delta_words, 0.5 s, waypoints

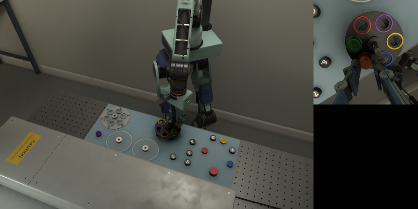R 65 879 720, 0 100 -1, -76 0 65, 24. Camera 941, -2 73 68, 100 2 0

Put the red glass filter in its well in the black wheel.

R down 8 near 1 open 10
